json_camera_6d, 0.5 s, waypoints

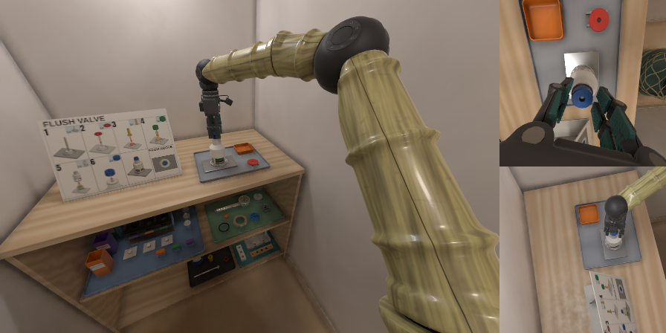R -153 -153 742, 0 84 55, 3 55 -84, 43. Base. Camera 451, 0 -84 -54
{"arm": {"position": [-0.153, -0.153, 0.742], "rotation": [1.000, -0.020, 0.022, 0.029, 0.549, -0.835], "gripper": 0.043}, "base": [0.000, 0.000, 0.000]}

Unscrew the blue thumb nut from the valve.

{"arm": {"position": [-0.153, -0.153, 0.742], "rotation": [0.861, 0.274, -0.429, -0.509, 0.472, -0.720], "gripper": 0.043}, "base": [0.000, 0.000, 0.000]}
